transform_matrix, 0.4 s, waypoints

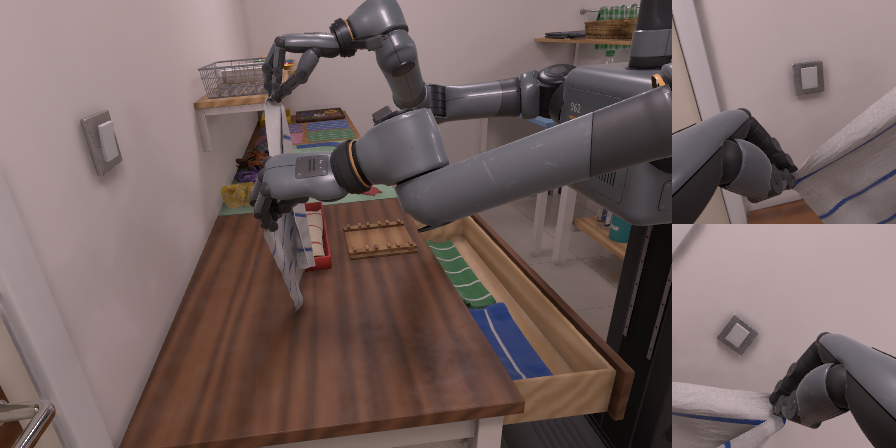R 705 -27 1231, 57 2 -82, 82 2 57, 0, tips 14 41 124, 23 45 123, 6 51 126, -13 47 121. L 707 204 1100, 40 -51 -76, -91 -15 -38, 0, tips 16 -43 123, 24 -51 125, 6 -49 124, -13 -48 121. Base. Camera 632 783 1325, -1 -91 -41, -100 5 -8
right matrix: -0.025 0.822 0.569 0.705 1.000 0.019 0.015 -0.027 0.001 0.569 -0.822 1.231; gripper: 0.000; thumb: 0.014 0.041 0.124; index: 0.023 0.045 0.123; middle: 0.006 0.051 0.126; ring: -0.013 0.047 0.121
left matrix: -0.083 -0.912 0.401 0.707 -0.849 -0.146 -0.507 0.204 0.522 -0.383 -0.763 1.100; gripper: 0.000; thumb: 0.016 -0.043 0.123; index: 0.024 -0.051 0.125; middle: 0.006 -0.049 0.124; ring: -0.013 -0.048 0.121
base: 0.000 0.000 0.000

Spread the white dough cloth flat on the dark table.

right matrix: -0.025 0.821 0.571 0.721 1.000 0.019 0.015 -0.028 0.002 0.571 -0.821 1.217; thumb: 0.021 0.071 0.109; index: 0.022 0.032 0.117; middle: 0.006 0.038 0.120
left matrix: -0.058 -0.882 0.468 0.718 -0.939 -0.111 -0.325 0.223 0.339 -0.458 -0.822 1.128; thumb: 0.021 -0.071 0.109; index: 0.022 -0.032 0.116; middle: 0.006 -0.041 0.119; ring: -0.013 -0.047 0.121
